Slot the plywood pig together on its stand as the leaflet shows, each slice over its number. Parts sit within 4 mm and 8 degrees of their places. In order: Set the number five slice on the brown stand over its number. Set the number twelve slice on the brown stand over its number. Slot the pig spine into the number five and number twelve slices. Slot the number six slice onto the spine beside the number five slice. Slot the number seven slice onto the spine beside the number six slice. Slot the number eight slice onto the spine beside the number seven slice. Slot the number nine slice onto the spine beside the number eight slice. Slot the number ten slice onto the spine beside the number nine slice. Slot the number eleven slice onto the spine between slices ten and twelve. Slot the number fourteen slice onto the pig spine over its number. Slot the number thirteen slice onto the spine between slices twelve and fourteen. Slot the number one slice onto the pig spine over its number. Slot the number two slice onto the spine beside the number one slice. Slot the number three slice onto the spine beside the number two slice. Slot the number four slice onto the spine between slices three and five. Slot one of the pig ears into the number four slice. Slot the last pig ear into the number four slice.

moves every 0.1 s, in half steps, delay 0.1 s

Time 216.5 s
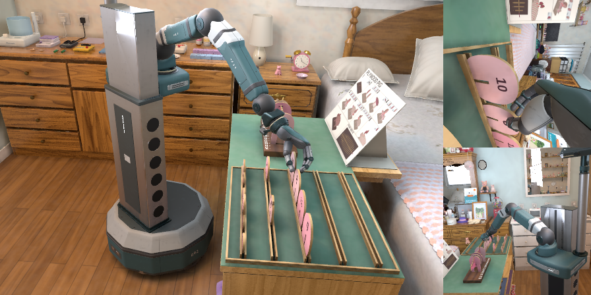C529 R568651491496569427600500494012t515533624i521561626m504559626e494557578

Rt500504500i500494500m500494499
Rt500504500i500494500m500495500
Rt500502499i500498499m500499499
Rt501508497i499496498m500498498
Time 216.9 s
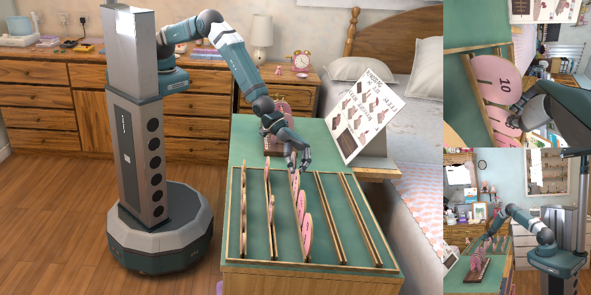C529 R568651491496568427600500495003t515535625i521554626m504553626e494557578

Rt501515494i499493496m500497497
Rt501516494i499491496m500495497
hold
R500498500t501514495
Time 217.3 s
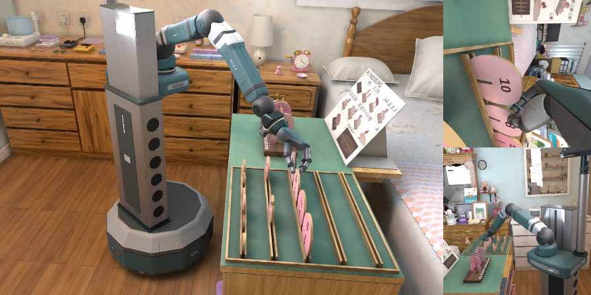C529 R568651491496568427600500495001t515538624i521554625m504554625e494557578

R502490501m500494498
R502478501
R500460500
R497446500
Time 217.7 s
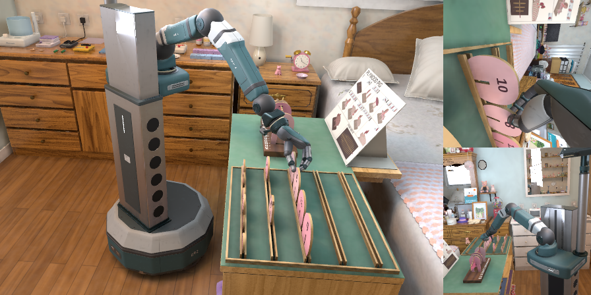C529 R568649491496568427600500495001t515538624i520554625m504554625e494556579

R497424500
R500408500
R500398500
R500396500
